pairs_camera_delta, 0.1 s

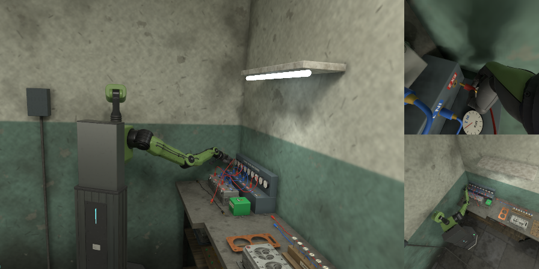R 246 242 2068, 83 55 -4, 10 -9 99, 0, tips 18 39 106, 19 61 108, 7 46 62, -10 43 56. Base. Camera 1513, 5 -99 -16

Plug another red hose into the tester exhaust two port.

position x=+0 y=+1 z=+2 rotation rx=+0.1 ry=-0.3 rz=-0.6 thumb thumb_x=+2 thumb_y=+14 thumb_z=-8 index index_x=+2 index_y=-15 index_z=-9 middle middle_x=+0 middle_y=+0 middle_z=-1 ring ring_x=+0 ring_y=+1 ring_z=-1 | base forward=+0 left=+0 turn_left=+0.0
